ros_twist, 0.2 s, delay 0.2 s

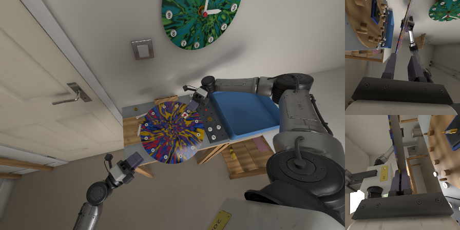R 396 -351 169, -15 98 -15, 8 -14 -99, 2. L 390 -18 144, 1 -100 0, 0 0 100, 30. Base. Head -43 59. Camera 209 -46 693, 37 -35 -86, -69 -73 0

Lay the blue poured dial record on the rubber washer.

right_twist: {linear: {x: -0.012, y: -0.011, z: -0.049}, angular: {x: 0.26, y: 0.15, z: -0.14}}
right_gripper: {position: 0.000}
left_twist: {linear: {x: 0.000, y: 0.000, z: 0.000}, angular: {x: 0.00, y: 0.00, z: 0.00}}
left_gripper: {position: 0.030}
cmd_vel: {linear: {x: 0.000, y: 0.000}, angular: {z: 0.00}}
head: {pan: 0.00, tilt: 0.00}
